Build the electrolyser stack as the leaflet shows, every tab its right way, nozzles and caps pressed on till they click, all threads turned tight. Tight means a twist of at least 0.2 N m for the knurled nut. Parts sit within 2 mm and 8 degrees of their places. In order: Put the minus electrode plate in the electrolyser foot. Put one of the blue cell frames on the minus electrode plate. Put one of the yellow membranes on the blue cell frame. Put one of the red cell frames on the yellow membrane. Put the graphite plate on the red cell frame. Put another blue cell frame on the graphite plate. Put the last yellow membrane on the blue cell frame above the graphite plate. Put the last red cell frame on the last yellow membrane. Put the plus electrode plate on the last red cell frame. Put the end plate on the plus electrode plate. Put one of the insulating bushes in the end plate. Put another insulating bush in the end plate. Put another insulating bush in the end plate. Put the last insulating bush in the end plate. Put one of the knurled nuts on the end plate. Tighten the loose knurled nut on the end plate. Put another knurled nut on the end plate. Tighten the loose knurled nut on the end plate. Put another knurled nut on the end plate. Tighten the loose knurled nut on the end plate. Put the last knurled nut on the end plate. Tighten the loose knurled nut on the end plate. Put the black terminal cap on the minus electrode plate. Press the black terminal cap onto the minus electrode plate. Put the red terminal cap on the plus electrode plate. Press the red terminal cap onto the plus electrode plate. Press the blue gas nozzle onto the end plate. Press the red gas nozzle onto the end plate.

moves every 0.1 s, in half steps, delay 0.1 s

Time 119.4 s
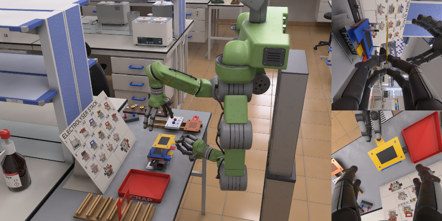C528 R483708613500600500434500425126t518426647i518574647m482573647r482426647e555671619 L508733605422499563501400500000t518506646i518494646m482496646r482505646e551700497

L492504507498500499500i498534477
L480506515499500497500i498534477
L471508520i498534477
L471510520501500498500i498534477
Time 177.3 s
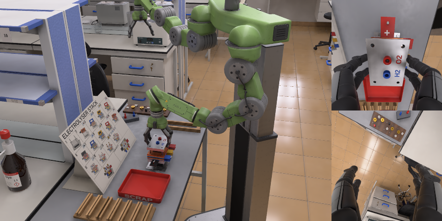C528 R455655797500600500402500481126t518426647i518574647m482573647r482426647e495614734 L482737612501600500596499473079t518548647i518453647m482453646r482548647e550690580

L501504498501500503500
L503502499
L505502498
hold
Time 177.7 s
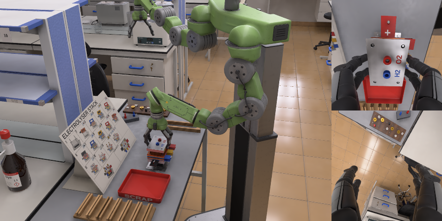C528 R454655797500600500402500481126t518426647i518574647m482573647r482426647e495614734 L482738612500600501596500473079t518548647i518453647m482453646r482548647e551691580

L503500499
hold
L500498500
L501498498
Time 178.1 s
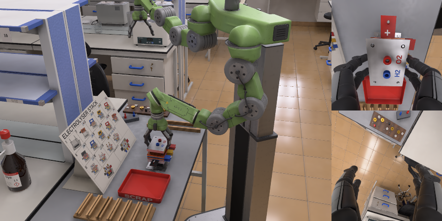C528 R455655797500600500402500481126t518426647i518574647m482573647r482426647e495614734 L482739612500600501596500472079t518548647i518453647m482453646r482548647e551691580

L503498497
hold
L503498499
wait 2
L503504499
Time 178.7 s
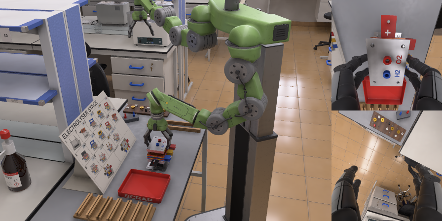C528 R454655797500600500402500481126t518426647i518574647m482573647r482426647e495614734 L482739612500600501596500473079t518548647i518453647m482453646r482548647e551692580

L503512499
L503514499
L503510497
L503508497
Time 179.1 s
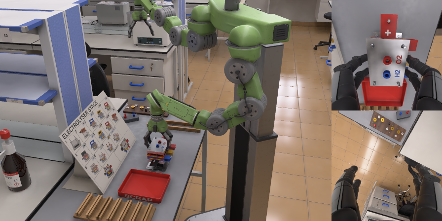C528 R455655797500600500402500481126t518426647i518574647m482573647r482426647e495614734 L482742612500600501596500473079t518548647i518453647m482453646r482548647e551692580

L503506499
L503502499
hold
hold
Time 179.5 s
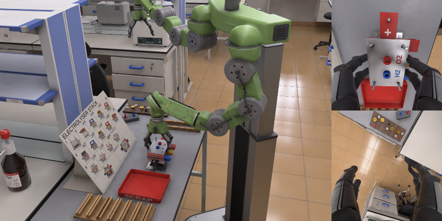C528 R455655797500600500402500481126t518426647i518574647m482573647r482426647e495614734 L482744612500600501596500473079t518548647i518453647m482453646r482548647e551693580

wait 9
R504514491502500501500t500503500i500497500m500498500r500503500 L503500499t500487499i500522498m500522498r500477498
R503534484t500509500i500492500m500492500r500508500 Lt500495500i500507500m500507500r500492500
R504560473504502502500t500512500i500488500m500489500r500512500 Lt500501500i500499500m500499500r500501500
R506578463504506502500t500510499i500489499m500490499r500511499 Lt500501500i500499500m500499500r500501500
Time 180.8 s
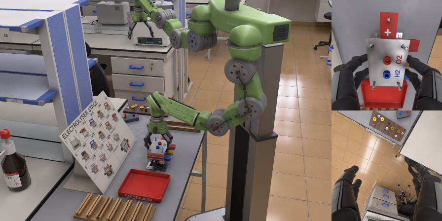C528 R455658795500600501402500481125t518430647i518570647m482570647r482430647e495618733 L482744612500600501596500473080t518549647i518453647m482453646r482548647e551693580

R509596451502512501500t500508499i500489499m500490499r500511499 Lt500502500i500499500m500499500r500502500
R513600442500516500500t500506500i500489500m500490500r500511500 Lt500502500i500498500m500498500r500502500
R516602437498520499500t500505500i500487500m500489500r500512500 Lt500505500i500494500m500494500r500505500
R519602434496522498500t500506500i500487499m500488500r500513499 L503498497t500504500
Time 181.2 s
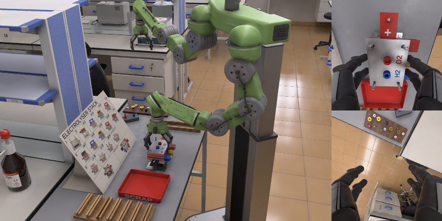C528 R456677786499600503401499488098t518442647i518556646m482557647r482444646e498639724 L482744612500600501596500472085t518551647i518451647m482450646r482551646e551693580

R518602433496524498500t500507500i500488495m500489498r500512495 L503488497i500496500m500496500r500503500
R518602433496524498500t500508500i500487488m500489492r500513489 L503474499
R520600432496526498500t500508500i500487486m500488487r500513486 L503452499
R520598432496526498500t500509496i500489489m500488486r500511489 L503436497t500499500
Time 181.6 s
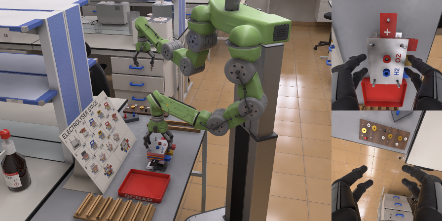C528 R459699773500600502400500505073t518450647i518539641m482542644r482461642e504657712 L482741612500600501596501472093t518555647i518446647m482446646r482555647e551692580

R518588438497524501500t500509492i500490495m500489491r500510494 L510438489502502505500
R516576446497522501500t500509489i500491498m500489496r500509498 L518454475505502509500
R514556460497516501500t500512488i500494500m500490499r500506500 L536472451508498512500
R510534474498510499500t500511491i500494499m500494499r500505499 L551488427508494512500
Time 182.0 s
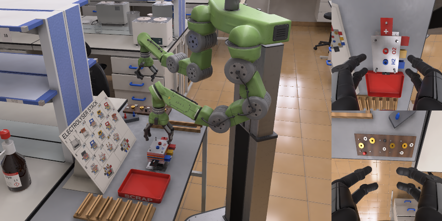C528 R463720759500600500403500525045t518463637i518524631m482526631r482475631e511672699 L484729609495600504596506472093t518554647i518446647m482445646r482555647e558689576

R507516485500506500500t500509495i500495500m500495500r500505500 L566502409507490508500
Rt500506499m500496500 L575512400505488504500
Rt500505500 L579524400501492498500
Rt500507500 L580532403496500494500
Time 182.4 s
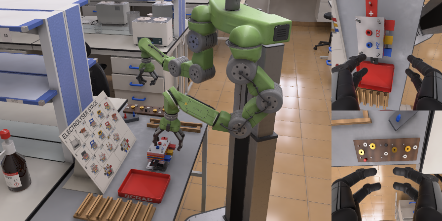C528 R463723756500600500404500528029t518475631i518519631m482520631r482481631e512673698 L498729589488599508597513479093t518554647i518446647m482445646r482555647e579691570

Rt500503499i500497499m500498499r500503499 L580542407493506490500
Rt500505498i500493497m500493497r500507497 L581546410490508489500
Rt500499500i500500499m500500499r500500499 L578546417490508489500
Rt500502501i500502501m500502501r500498501 L571542427492506490500
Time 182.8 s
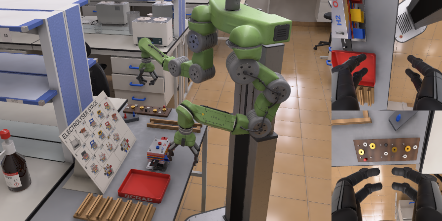C528 R463724756500600500404500528021t518480630i518516630m482517630r482483630e512673698 L512736573494600505597507475093t518554647i518446647m482445646r482555647e591691573

L554532446494504493500
L536520464496502494500
L518510480
hold
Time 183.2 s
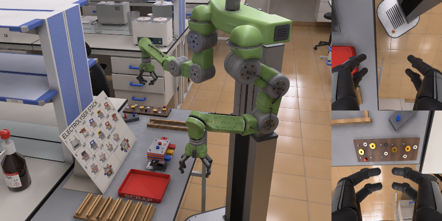C528 R463723756500600500404500528021t518481631i518518631m482519631r482482631e512673698 L524743561500600502596501472093t518554647i518446647m482445646r482555647e598691580

L502502496
hold
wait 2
R501496498 L501502498
R498496499
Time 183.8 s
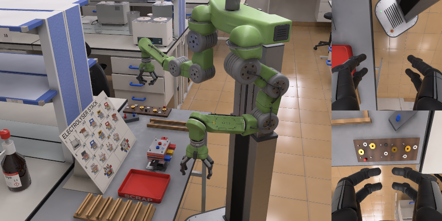C528 R463723756500600500404500528021t518482631i518518631m482519631r482482631e512673698 L525743560500600501596500472093t518554647i518446647m482445646r482555647e598691580

hold
hold
hold
R492508498500492500500
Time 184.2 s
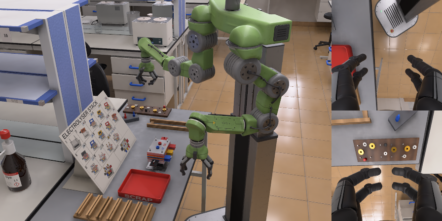C528 R463723756500600500404500528021t518482631i518518631m482519631r482482631e511673698 L524744560500600501596500472093t518554647i518446647m482445646r482555647e598691580

R476520500500482500500
R456534500500470500500
R441546499501460498500
R426560499503450499500
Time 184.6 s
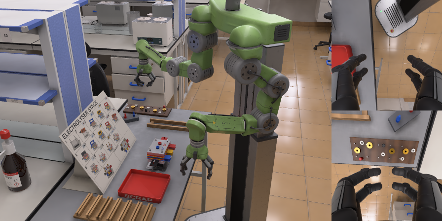C528 R456729757501600499401501512021t518482631i518518631m482519631r482482631e506674701 L525744560500600501596500472093t518554647i518446647m482445646r482555647e598691580

R418566497505444503500
R414568495506440505500
R417566494508440506500
R427562495508448506500
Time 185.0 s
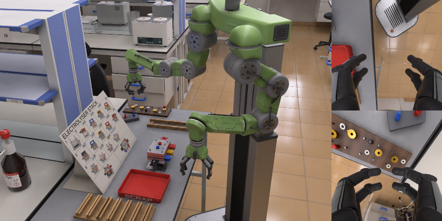C528 R441741757501600501403501477021t518482631i518518631m482519631r482482631e497676704 L524744560500600501596500472093t518554647i518446647m482445646r482555647e598691580

R440554496508458506500
R460542497506470505500
R475528497505480504500
R490514498 L503500499
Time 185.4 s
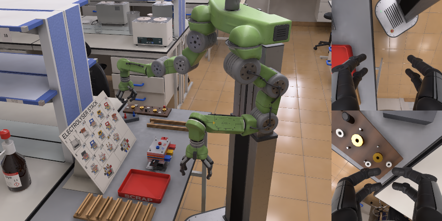C528 R427753756498600505415501448021t518482631i518518631m482519631r482482631e488675706 L524744560500600501596500472093t518554647i518446647m482445646r482555647e598691580

R499502497503498503500
hold
hold
R503512499
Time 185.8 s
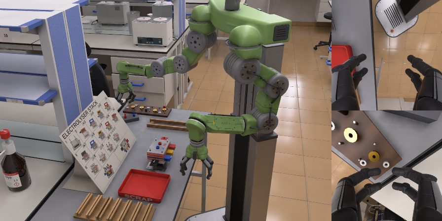C528 R426755756496600506417500445021t518482631i518518631m482519631r482482631e488676705 L524744560500600501596500472093t518554647i518446647m482445646r482555647e598691580

R503526499
R503528499
R503524499
R503522499
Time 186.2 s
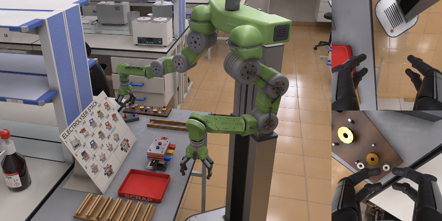C528 R426760756496600506417500445021t518482631i518518631m482519631r482482631e487676706 L524744560500600501596500472093t518554647i518446647m482445646r482555647e598691580

R503516499
R503508499
hold
hold
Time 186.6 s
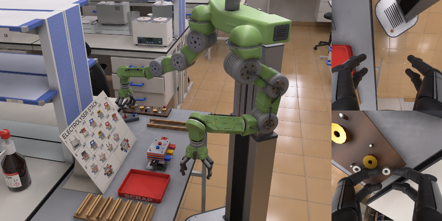C528 R426764756496600506417500445020t518482631i518518631m482519631r482482631e486675707 L524744560500600501596500472093t518554647i518446647m482445646r482555647e598691580

Ri500501500
Rt500499500
hold
Rt500505500i500495500m500495500r500505500
hold
Rm500495500r500505500
